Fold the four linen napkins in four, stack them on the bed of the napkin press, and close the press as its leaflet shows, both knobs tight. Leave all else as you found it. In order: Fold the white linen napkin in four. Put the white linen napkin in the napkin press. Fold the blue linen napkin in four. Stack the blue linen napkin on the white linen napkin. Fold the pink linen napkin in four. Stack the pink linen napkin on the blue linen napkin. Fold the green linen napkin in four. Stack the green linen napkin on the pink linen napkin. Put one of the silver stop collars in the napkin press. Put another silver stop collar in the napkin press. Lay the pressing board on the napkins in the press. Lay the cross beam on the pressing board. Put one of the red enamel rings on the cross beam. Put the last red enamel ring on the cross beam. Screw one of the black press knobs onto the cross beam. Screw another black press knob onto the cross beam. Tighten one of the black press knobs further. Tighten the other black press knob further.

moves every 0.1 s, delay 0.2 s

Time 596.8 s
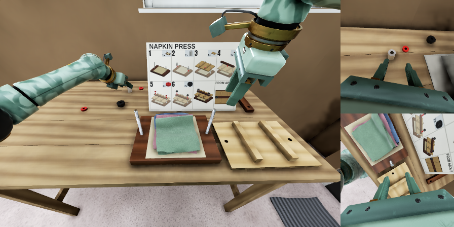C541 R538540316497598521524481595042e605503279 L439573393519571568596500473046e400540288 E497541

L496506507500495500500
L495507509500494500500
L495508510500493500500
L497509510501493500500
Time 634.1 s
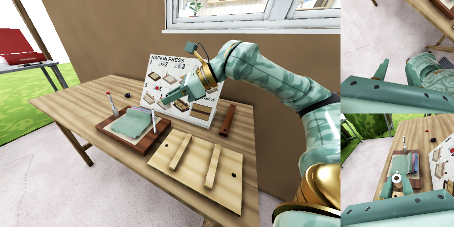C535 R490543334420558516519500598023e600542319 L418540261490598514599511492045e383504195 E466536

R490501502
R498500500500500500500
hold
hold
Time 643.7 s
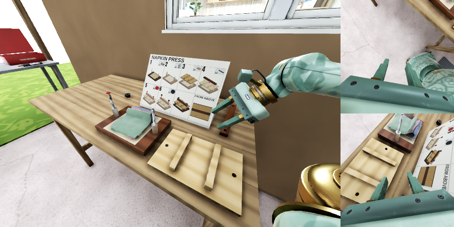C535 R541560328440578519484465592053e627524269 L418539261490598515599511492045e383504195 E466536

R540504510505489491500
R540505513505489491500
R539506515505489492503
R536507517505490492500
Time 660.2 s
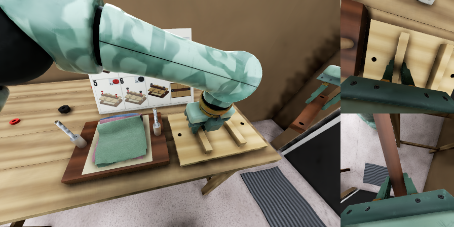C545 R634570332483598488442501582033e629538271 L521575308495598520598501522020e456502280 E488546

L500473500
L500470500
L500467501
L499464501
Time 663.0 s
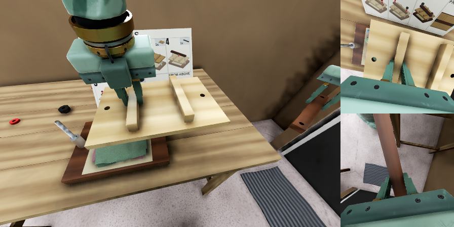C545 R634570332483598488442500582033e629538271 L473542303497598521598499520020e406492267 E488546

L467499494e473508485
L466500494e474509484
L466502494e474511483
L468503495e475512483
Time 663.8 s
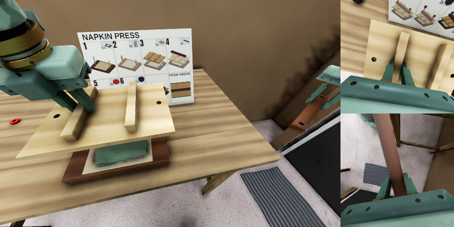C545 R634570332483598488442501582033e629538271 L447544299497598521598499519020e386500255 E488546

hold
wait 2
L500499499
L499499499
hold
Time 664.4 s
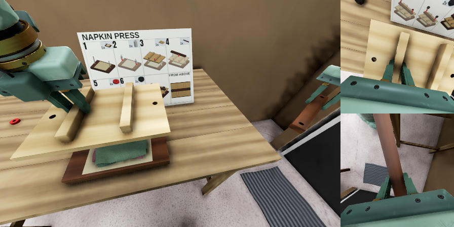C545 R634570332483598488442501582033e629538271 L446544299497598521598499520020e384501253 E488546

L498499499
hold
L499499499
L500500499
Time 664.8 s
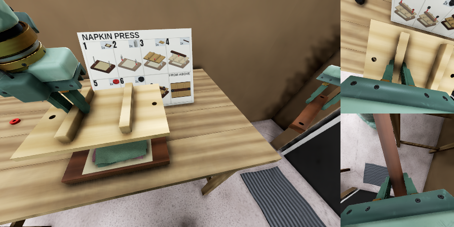C545 R634570332483598488442501582033e629538271 L445545299497598521598499520020e384502253 E488546

L500501498
L500501499
L501501499
L501502499
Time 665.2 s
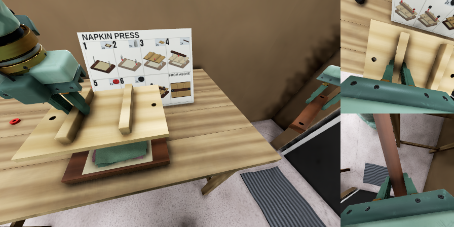C545 R634570332483598488442501582033e629538271 L445546299497598521598499520020e383503253 E488546

L500502499
L500503499
L501503499
L501503499
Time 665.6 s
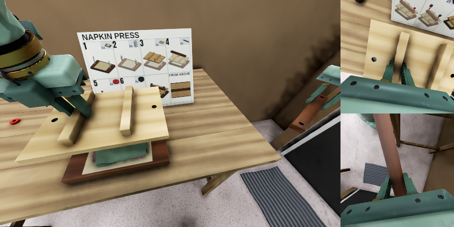C545 R634570332483598488442501582033e629538271 L445548299497598521598499520020e383504253 E488546

L500503499
L500503499
L500502498
hold
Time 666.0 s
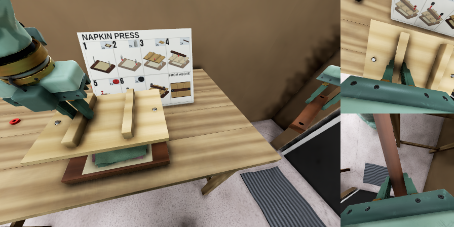C545 R634570332483598488442501582033e629538271 L445550299497598521598499520020e383505254 E488546

hold
hold
L500499500
L501501500
L501502499
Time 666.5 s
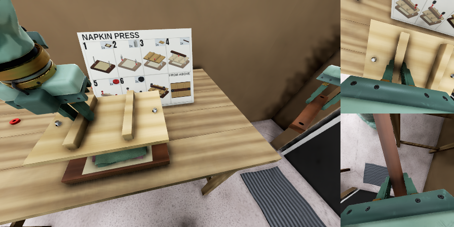C545 R634570332483598488442501582033e629538271 L445551299497598521598499520020e382505254 E488546

L500503498
L500503498
L500503499
L500504500
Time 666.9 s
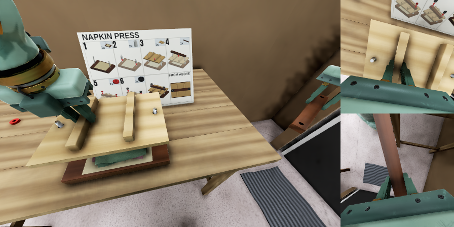C545 R634570332483598488442501582033e629538271 L445553299497598521598499520020e382506254 E488546

L500504499
L501503499
L501503499
L500504499
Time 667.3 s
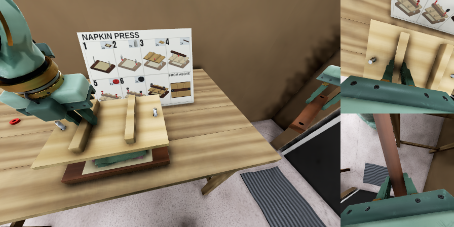C545 R634570332483598488442501582033e629538271 L445556299497598521598499520020e382508255 E488546

L500503499
L500503499
L501503499
L500503499
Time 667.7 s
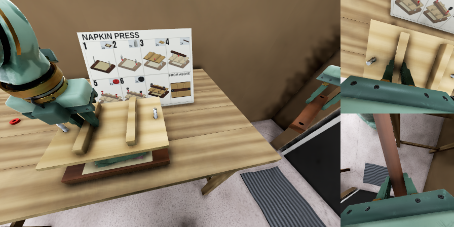C545 R634570332483598488442501582033e629538271 L445558299497598521598499520020e381509256 E488546

L500503499
L500504499
L501504499
L501503499
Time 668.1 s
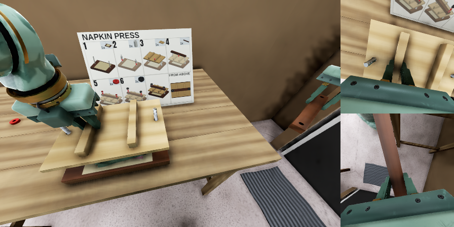C545 R634570332483598488442501582033e629538271 L445561299497598521598499520020e381510256 E488546

L500503499
L500503499
L500503499
L501503499
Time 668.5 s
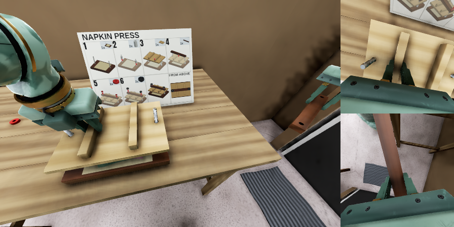C545 R634570332483598488442501582033e629538271 L445563299497598521598499520020e381511256 E488546

L501503499
L500498499500500499500
hold
hold
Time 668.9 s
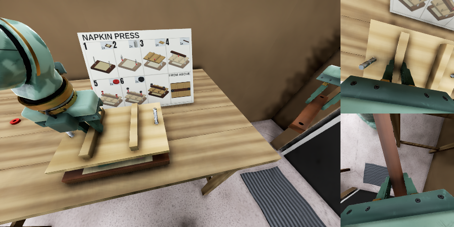C545 R634570332483598488442501582033e629538271 L445564299496598521598500520020e381512257 E488546

L500498499
hold
hold
hold
L500499499
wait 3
L500501499500500500520
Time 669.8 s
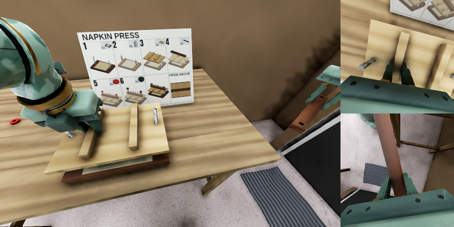C545 R634570332483598488442501582033e629538271 L445564299496598521598499520020e381512257 E488546

hold
hold
hold
hold
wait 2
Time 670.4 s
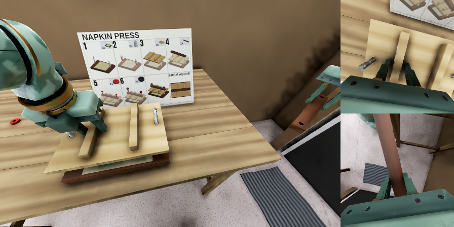C545 R634570332483598488442501582033e629538271 L445564299496598521598499520040e381512257 E488546

hold
R495498498 L500489499
R490497497 L501478497
R483497495 L502469496
R477497493 L501464496
R474496493500501501500 L500470496500501501500
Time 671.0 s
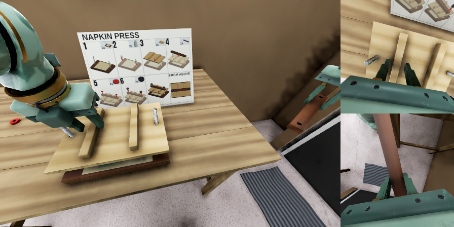C545 R629570331484598488442501582033e630538269 L445556298496598521598499520040e382507255 E488546

R472494493500503501500 L498478495501503501500
R469494493499504500500 L491484494501505502500
R466493493499505500500 L483487492501506503503
R464492494500505501500 L477489490501506502500
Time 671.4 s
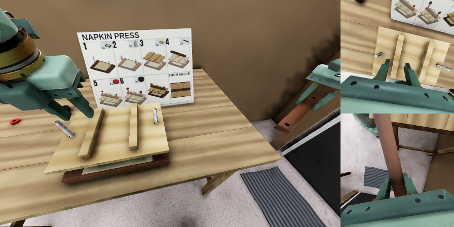C545 R617568328483598488446501584033e631537266 L444545296496597522599501515040e382501251 E488546

R463491493500505501500 L472490489500506502500
R461490493500506501500 L468492488500506503500
R461490494500506501500 L466493488501506503500
R462490494499505501500 L466495488501506503500
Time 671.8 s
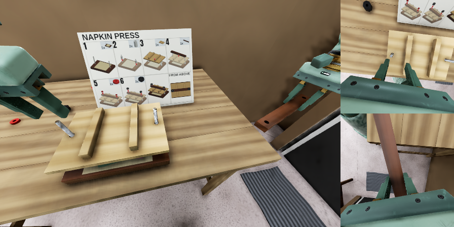C545 R601564326482598490453500588033e631536266 L432541292494597523600505506043e375504241 E488546

R462490494499505500500e495498512 L467496489500506503500
R463489495500505500500e495493512 L469498491500507503500
R464488495500505501500e495491511 L470500491501507503500
R465486495500505501500e493488513 L470502492501507503500
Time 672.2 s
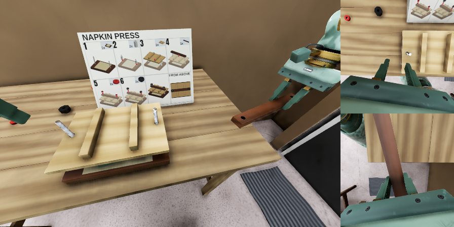C545 R584560323482598491460501592033e629535271 L417539287493597525600509495043e368511229 E488546

R465483496500505501500e492483514 L468503493501507503500
R465482496500505501500e490479515 L466504494502508503500
R465481496500505500500e489477514 L466505495502508504500
R466481496500505500500 L468505496501507504500
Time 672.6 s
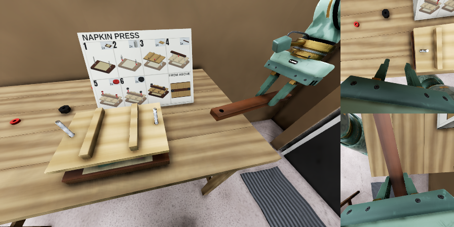C545 R568553321481598493468501595033e625528277 L402540284492596528598513484043e364520219 E488546

R467482496500505501500 L470505496501507503500
R466485496500505501500e485477511 L473505497501508503500
R466487496500505500500 L478504498501508503500
R466489495500504500500 L485502498501507503500
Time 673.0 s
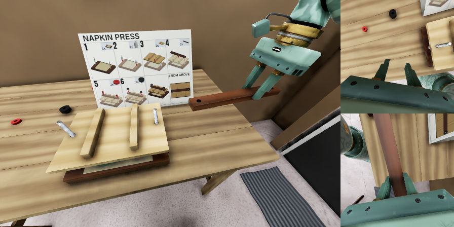C545 R554548320481598494475501597033e620523283 L390543283491595530595517474043e363525212 E488546

R466493494500504501500 L492501499502506503500
R465497494 L496500500501504502500
R464499493
R465499493
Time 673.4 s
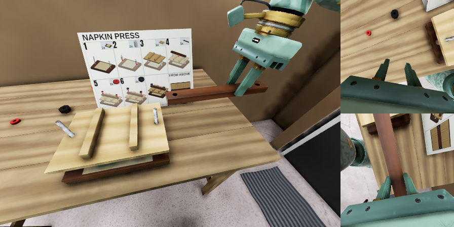C545 R539543318481598496481501598033e613513289 L384544282490594533591522465043e362529208 E488546

R465499494
R465499494
R464500493
R464500492
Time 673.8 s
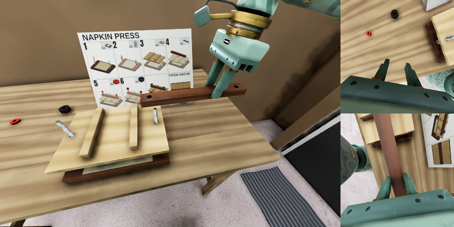C545 R521544315481598496481501598033e599508297 L384544282490594533591522464043e362529208 E488546

R464500493
R464500493
R464500492e468490508
R463500492
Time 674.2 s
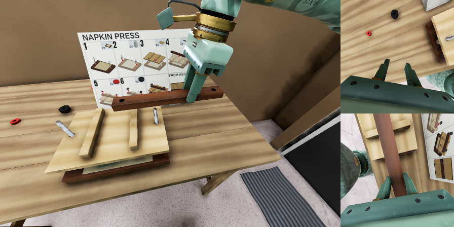C545 R505544311481598496481501598033e586505303 L384544282490594533591522464043e363529208 E488546

R463501492
R463502492
R463502492
R463502492 L500500499
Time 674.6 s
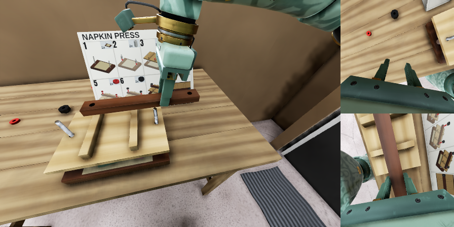C545 R490544308480598495481501598033e575501305 L384544282490594533591522464043e363529208 E488546

R464502492
R471502493
R479502494
R490500497
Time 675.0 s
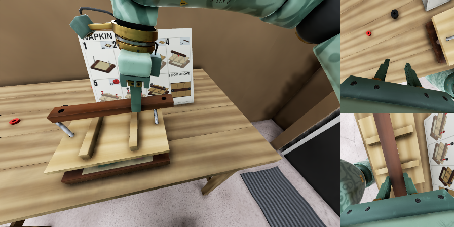C545 R473546304481598495481501598033e556500306 L384544282490594533591522464043e363529208 E488546

hold
hold
hold
hold
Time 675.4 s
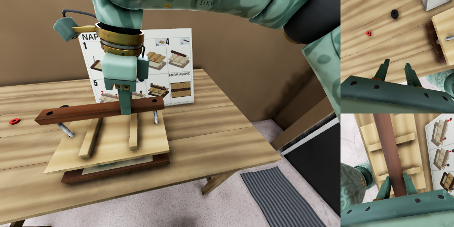C545 R470546303480598496481501598033e554500306 L384544282490594533591522464043e363529208 E488546

R500500500
R499500500
hold
R499500499
R499501499
